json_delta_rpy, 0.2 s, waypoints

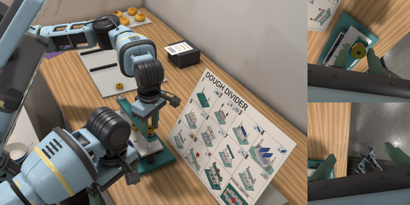R 468 -363 1058, 0 0 -100, -64 -77 0, 110. L 540 -45 985, 0 0 -100, -60 -80 0, 39. Base. Camera 577 -953 1789, -2 79 -61, 100 2 -1

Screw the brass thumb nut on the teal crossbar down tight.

{"right": {"position": {"x": -0.1, "y": 0.0, "z": 0.0}}, "left": {"position": {"x": 0.0, "y": 0.2, "z": 0.0}, "rotation": {"roll": 0.1, "pitch": 0.5, "yaw": 26.5}}}
